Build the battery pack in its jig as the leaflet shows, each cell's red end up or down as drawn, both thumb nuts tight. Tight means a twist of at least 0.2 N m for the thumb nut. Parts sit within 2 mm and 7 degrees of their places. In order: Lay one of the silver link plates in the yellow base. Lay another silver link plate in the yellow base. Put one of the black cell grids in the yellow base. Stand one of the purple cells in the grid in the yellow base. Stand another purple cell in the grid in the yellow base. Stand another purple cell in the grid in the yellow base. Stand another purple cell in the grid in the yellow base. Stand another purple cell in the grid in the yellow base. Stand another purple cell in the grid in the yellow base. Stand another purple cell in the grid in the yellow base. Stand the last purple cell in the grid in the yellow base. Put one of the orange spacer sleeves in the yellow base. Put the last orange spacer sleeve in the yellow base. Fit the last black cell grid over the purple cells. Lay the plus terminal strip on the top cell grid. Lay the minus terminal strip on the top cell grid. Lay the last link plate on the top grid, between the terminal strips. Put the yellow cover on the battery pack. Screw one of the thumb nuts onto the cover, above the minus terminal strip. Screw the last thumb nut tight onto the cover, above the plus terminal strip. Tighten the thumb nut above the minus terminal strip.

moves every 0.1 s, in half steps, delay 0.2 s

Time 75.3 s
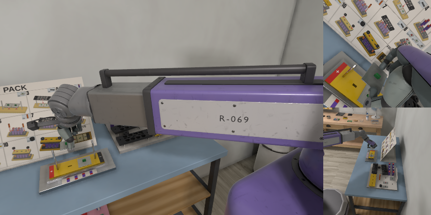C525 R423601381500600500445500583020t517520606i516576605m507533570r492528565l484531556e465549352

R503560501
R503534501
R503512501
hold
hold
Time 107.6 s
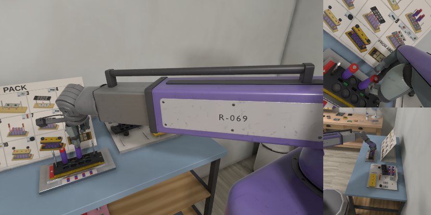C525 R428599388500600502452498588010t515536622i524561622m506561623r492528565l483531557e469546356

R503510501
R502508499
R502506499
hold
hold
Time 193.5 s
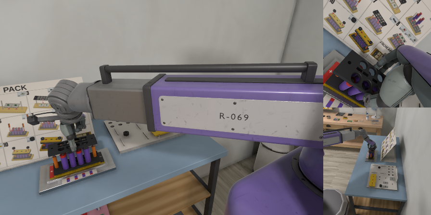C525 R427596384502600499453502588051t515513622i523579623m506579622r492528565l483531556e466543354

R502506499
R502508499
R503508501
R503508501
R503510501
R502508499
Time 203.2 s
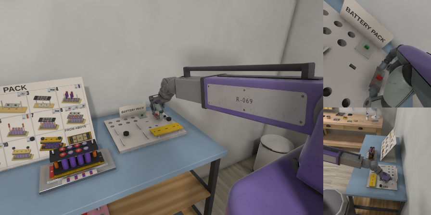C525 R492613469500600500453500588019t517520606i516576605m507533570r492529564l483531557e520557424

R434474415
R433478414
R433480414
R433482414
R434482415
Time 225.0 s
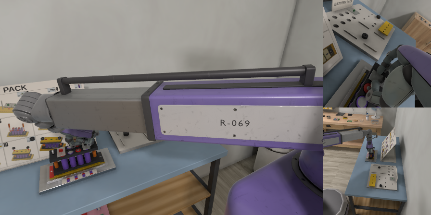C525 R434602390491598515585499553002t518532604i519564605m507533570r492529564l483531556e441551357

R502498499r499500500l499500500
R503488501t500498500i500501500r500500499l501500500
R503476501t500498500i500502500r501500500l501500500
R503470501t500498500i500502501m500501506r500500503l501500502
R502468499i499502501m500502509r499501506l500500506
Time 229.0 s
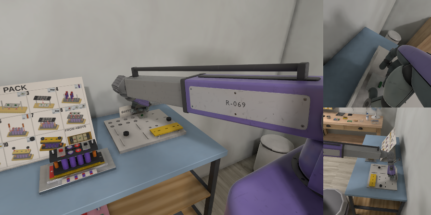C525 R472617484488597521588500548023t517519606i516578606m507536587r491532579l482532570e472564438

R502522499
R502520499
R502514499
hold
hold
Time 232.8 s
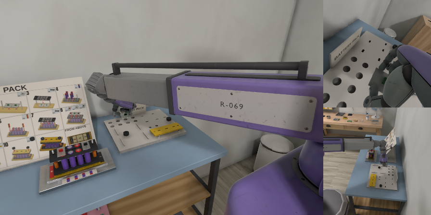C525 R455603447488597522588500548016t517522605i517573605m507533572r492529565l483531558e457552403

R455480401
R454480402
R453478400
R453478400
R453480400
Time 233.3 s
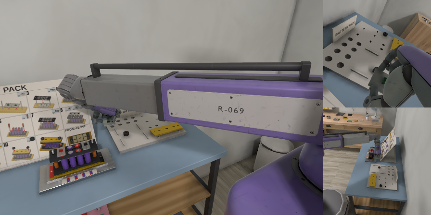C525 R441598419488597522588500548016t517522605i517573605m507533570r492529565l483531557e447547381

R454482402
R455484401498498501500
R460496410
R465510423
R474522448
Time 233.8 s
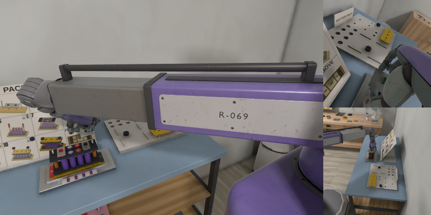C525 R430594396488597522588500548016t517522605i517573605m507533570r492529565l483531557e437544359

R487526473t500506498i501493498r500500498
R497518490i501494498
Rt500504499i501496499m500500501r500500499
Rm500500503r500501501l501500503
Rt499503499m500500504r500501502l501500504
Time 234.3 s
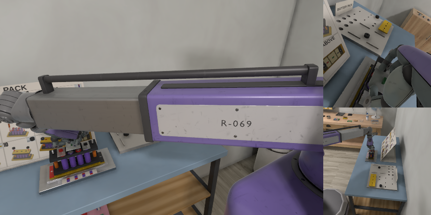C525 R425599386488597521587501548016t517522605i517573605m507533570r492529564l483531557e433548353

R503498501m500500504l501500504
R501500502498498496500
R501504502497498495500m500500502r499500501l500500503
R503504501
R504504500
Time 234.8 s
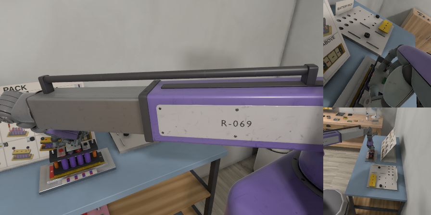C525 R425599387489597520587500549016t516522605i517573606m507533575r492530567l483531560e432549354

R504504498
R502504499
hold
hold
hold
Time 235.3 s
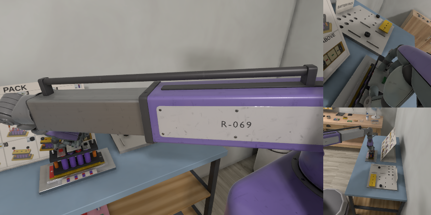C525 R425601387490597520587499549016t517522605i517573606m507533576r492530569l482531562e432550354

R502494499
R502490499
R502490499509500504500
R504494500515502508500
R504496500513502507500
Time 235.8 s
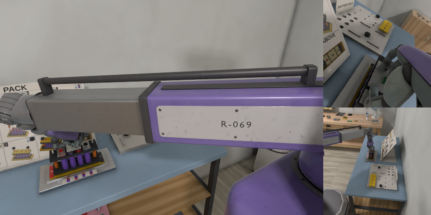C525 R425600386489597522587499549016t516522605i517573606m507533576r492530569l482531562e433549353

Rt501504499i500496498m500501501
hold
hold
R500498500499500498500
R500498500496500497500
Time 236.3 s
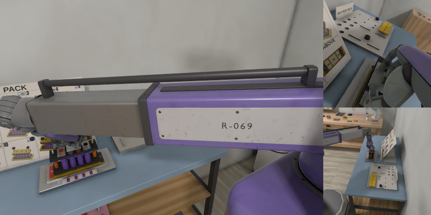C525 R425600387486595527588499548016t517522605i517573605m507534577r492530569l482531562e434550351

R500500500496500497500
R503502501
R504504500
R504504500
hold
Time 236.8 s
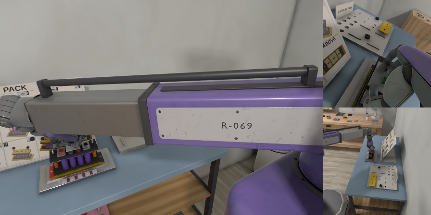C525 R425601387488596525588498548016t517522605i517573605m507534577r492530569l482531562e433551351

hold
hold
R502500499
R502504499498498501500
R502506499498496501500
R502504499498496501500
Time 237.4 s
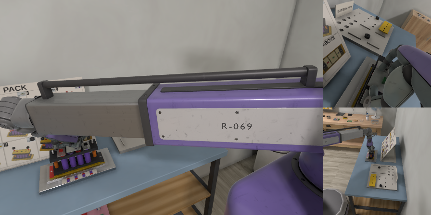C525 R425601387488596525587498548016t517522605i517573605m507534577r492530569l482531562e433551351

R502504499498496501500
Ri501495498m500499499r500500498l501500500
R503498501500502500500t499505499i501494498m500499497r500500496l501500499
Rm500499496l501500497
Rm500499496r500500496
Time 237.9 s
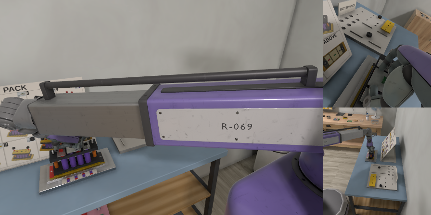C525 R425602386486596524586500551016t518522604i517573605m507533576r492530569l482530561e434551351

Rm500500496r500500496l501501498
hold
hold
R500498500502500499500t500503500i501496499
Rt500501500i500499500m500500501r500500501l500500501
R503500501500498500500t500499500i500501500
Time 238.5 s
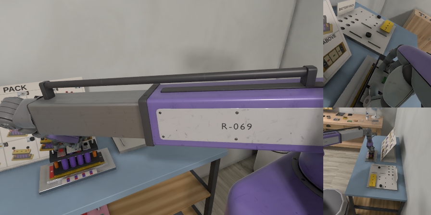C525 R425602386487596524587499550016t517522605i517573605m507533570r492530564l483531557e434551351

R503496501
R503480501t500498501i500502500
R502462499t499497501m500500504r500500502l500500502
R502452499t499498501m500502508r500500503l501499506
R503452501m500502511l500500505
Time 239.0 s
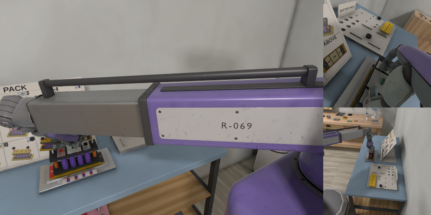C525 R425598386487596524586499551018t517521605i517575605m507533572r492530566l482531558e434548351

R503468501m500503510r499499506l500501508
Rm499502507r499500506l500501507
Rm499502504l500501506
Rr500501503
Ri499501500r500501502
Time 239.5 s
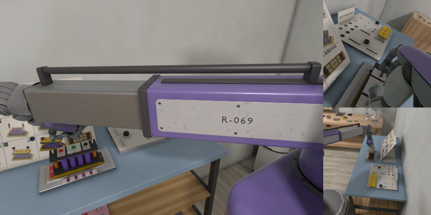C525 R425592386487596524586499551021t517520606i517576605m506536585r492530575l482531568e434543351

Rt500498503i499504505m500502505
Rt501491510i499513512m499511520
Rt501481514i502521513m499538534l501501501
Rt499475513i507522509m500560532r500501501
Rt498479507m501550518l500501502
Ri505506500m502532503
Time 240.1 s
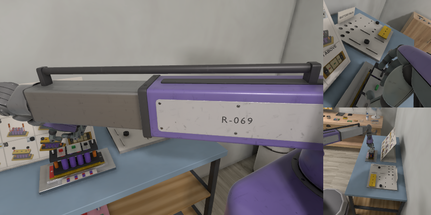C525 R425592386487596524586499551066t517502620i518597619m504569619r492531577l482532569e434543351

Ri502502500m501516499l500500501
hold
R503496501t499502500i501499501m500498500
R506484503500498500500t499505500i500496502m500491500
R514472508499494498500t500508500i500492502m500489500
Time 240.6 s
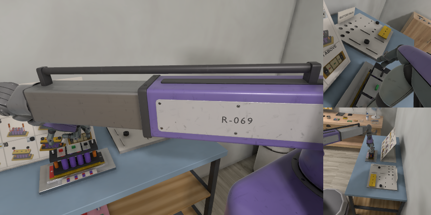C525 R425592386487596524586499551093t516490622i523603619m506604623r492532578l481532571e434543351

R535474522497484499500t500510500i500491503m500489500
R558484539496472497500t500511500i500490503m500496500
R577500554495460496500t500510500i500492502m500496500
R588510561494454494500t500504500i500497501m500496500
R592516564494452494500t500502500i500497500
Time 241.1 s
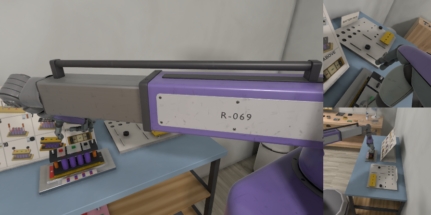C525 R433588392485597520578499563073t515503622i524591622m506591623r492532578l481532571e449539356

R595518567494450494500t500501500
R593518566496452493500t500499500i500501500
R593518566496452493500t500505500i500498501m500497500r500499498l501500499
R594518568498450492500t500500499i500499500m500500499r499500500l501500500
R593518566498452492500t500502499i500498500m500499499
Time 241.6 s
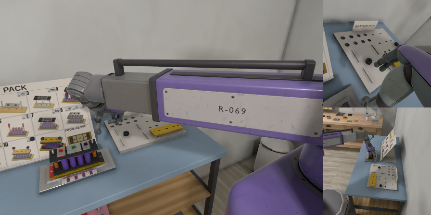C525 R456593409485599508544500590066t515506622i524588623m506587623r492532578l482532571e481542369

R593520566500452491500t500499500m500502500
R592520564500452491500
R593518566500450491500i500501500
R591518567501452493500
R593520566502452492500
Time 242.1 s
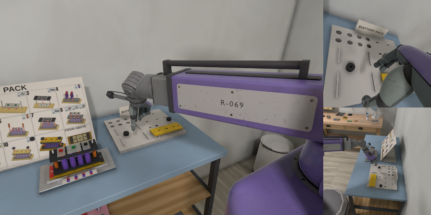C525 R480598425491600500501500600064t515508622i524586623m506587623r491532578l482532570e509545383

R592524564502452492500
R584534559503456494500
R572542549503462494500
R548540533504476495500
R525534516503488496500
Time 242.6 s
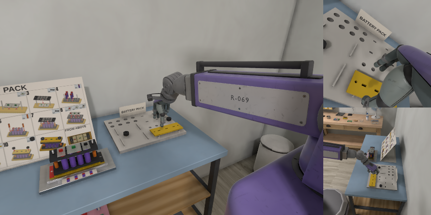C525 R502605441498600499460500592065t515508622i524587623m506588623r491532578l482532570e532551398

R509520504
R504508500500498500500
hold
hold
R500504500
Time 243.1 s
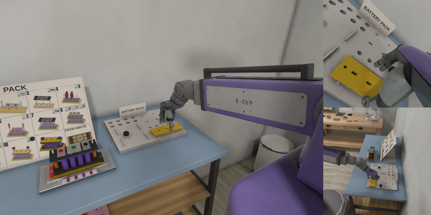C525 R507611445500600500452500588065t515508622i524587623m506588623r491532578l482532570e536555401

R499512498
R501518497
R502520499
R502518499
R502512499
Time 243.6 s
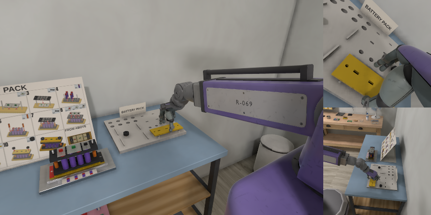C525 R507614444500600500452500588065t515508622i524587623m506588623r491532578l482532570e535558401

R502506499
hold
hold
hold
Rt500504500i500498500m500497500
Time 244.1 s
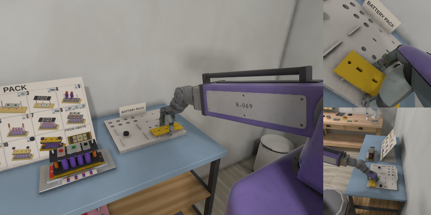C525 R507617444500600500452500588065t515508622i524587623m506588623r491532578l482532570e535560401

Rt500506500i500496500m500495500
Rm500495500
Rt500503500i500497500m500495500
Ri500497500m500495500
Rt500498500i500497500m500499500
Rt500496500i500497500
Ri500497500m500501500
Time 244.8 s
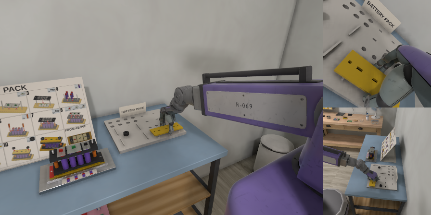C525 R507617444500600500452500588055t515512622i524582623m506581623r491532578l482532570e535560401

Ri500497500
Ri500497500
Ri500497500
Ri500496500
Rt500504500i500500499m500498500
Rt500511499i500498500m500495499r501499497l501500499
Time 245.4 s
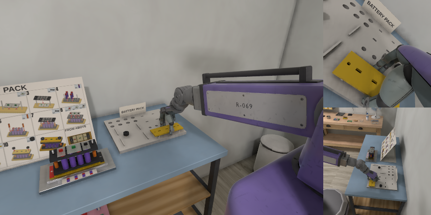C525 R507617444500600500452500588057t515508622i524578623m506582623r491532578l482532570e535560401

Rt501516498i499495500m500493499r501499496l502499496
Rt501515498i499492500m500493499
R500488500t501514498i499489499m500492498r500499496l502499496
R498474496r500499496l501499496
R483458486r500499496l501499496
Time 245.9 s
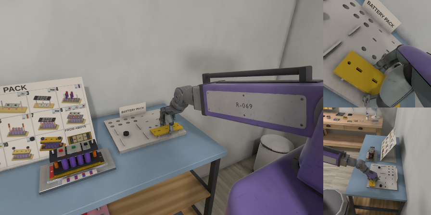C525 R507616445500600500452500588052t515513622i524579623m506579623r492531575l483531566e535559401

R463448470t501515498m500493499r500499496l501499496
R441448455r500499496l501500497
R429458445
R421466438i499491499m500494499r500499496l501501498
R417470436
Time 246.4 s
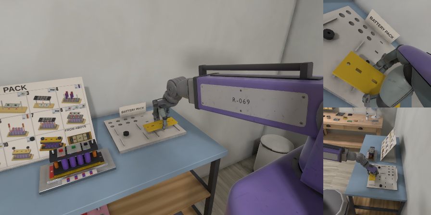C525 R496605436500600500452500588051t515512623i524578623m506578623r492529570l484530560e527550393

R417472436t501516497r500499496l500501498
R417474436
R418474437
R418472437t501515497r500500497l500500499
R417474436
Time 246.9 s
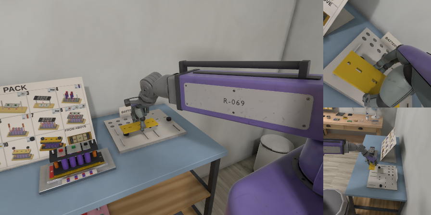C525 R474598420500600501452500588051t515513622i524578623m506579623r492528566l483531557e509545380

R419474435
R418472437
R418474437
R418474437
R420472436
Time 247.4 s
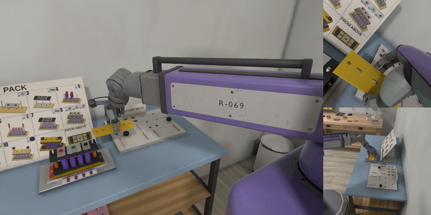C525 R452592403500600500452500588051t515513622i524579623m506579623r492528564l483531556e490540368

R420478436
R420484436
R432498446
R449516461
R469530476
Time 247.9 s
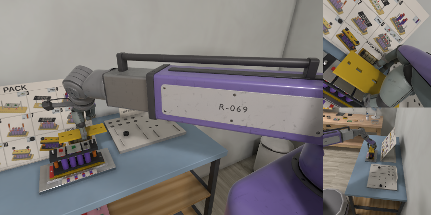C525 R430588386500600500452500588051t515513622i524579623m506579623r492528564l483531556e471536356

R488534491
R501526497
hold
R502500499
hold
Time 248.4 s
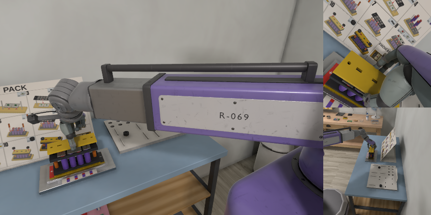C525 R427595384500600500452500588051t515513622i524579623m506579623r492528564l483531556e467542353

hold
R503500501
R503504501499500498500
R503506501
R501504502
R503502501
R503502501
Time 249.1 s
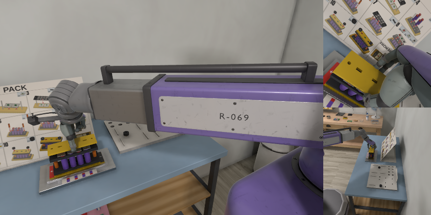C525 R427596384501600500452501588051t515513622i524579623m506579623r492528564l483531556e467543354

R503502501
hold
hold
hold
R502500499
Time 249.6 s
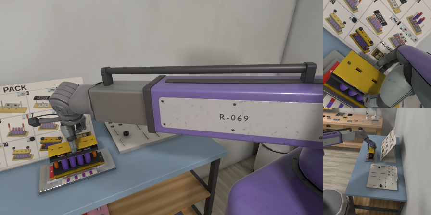C525 R427597384501600500452501588051t515513622i524579623m506579623r492528564l483531556e467544354

R502504499
R503506501
R503506501
R503506501
R502506499
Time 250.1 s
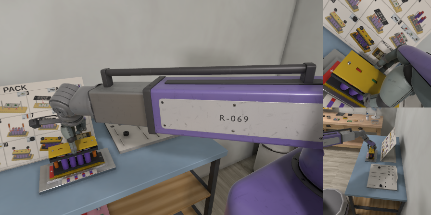C525 R427598384501600500452501588051t515513622i524579623m506579623r492528564l483531556e467545354

R502504499
hold
R503498501
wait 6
Rt501508499i500494500m499495499
Rt500501500i500499500m500499500r500500499
Rt500499500i500501500m500501500r500500499
R502496499500498500500r499500500
R502488499t500499500i500501500m500501500r499500500
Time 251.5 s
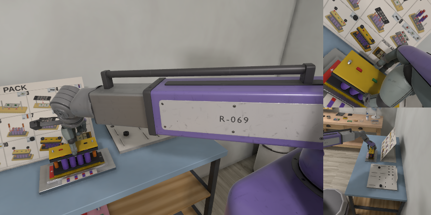C525 R427599384501600500452501588054t516512623i524580623m506580623r492528564l483531556e467546354

R502476499i500501500m500501500r501500500
R503468501t500496500i500504500m500504500r501500500
R503468501i500505500m500505500r500501505l500501504
R503480501t500498500r499501506l500500505
Rl499501510
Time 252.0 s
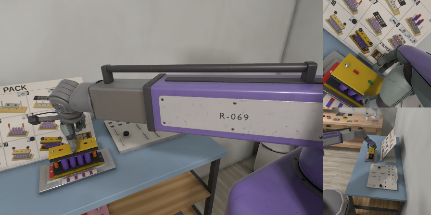C525 R427594384501600500451501587061t516508623i524584623m506584623r493528566l483531557e467541354

Rt500501500r499502508l499501507
R500498500r500501503l500500504
Rr500501503l500501502
Rr500501503l500501505
Ri500501500m500499500l500500504
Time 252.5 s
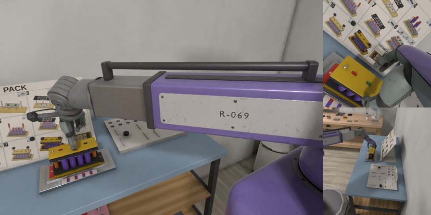C525 R427593384501600500451501587063t515509622i524586623m506586623r492530574l482531566e467540354

Rt500496500i498506499m499490498l500500504
Rt500489500i495512498m498471489
Rt500484500i494515497m499459476l500501501
Rt500485499i494512496m501462468
hold
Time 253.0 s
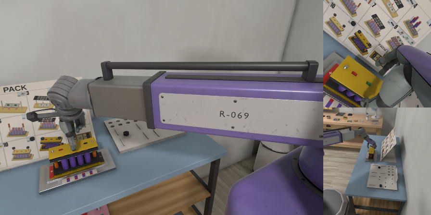C525 R427593384501600500451501587064t515499623i520597621m505559613r492531578l482532570e467540354

hold
Rm501498494
Rm500499497
R504490503t500505500i500497501
R507478505500498500500t500508500i500494502
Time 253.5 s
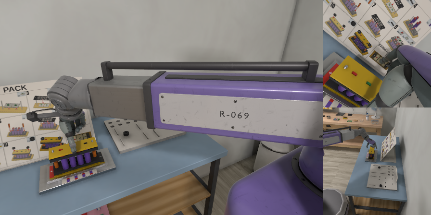C525 R427593384501600500451501587065t515490622i516603619m506537587r492531578l482532570e467540354

R517476518500488500500t500511500i500491502
R528486539500472500500t500510499i499490502
R542504561498458501500t500510495i499491499
R553520576498448501500t499511488i499491494
R560530586501442502500t500510487i500491489
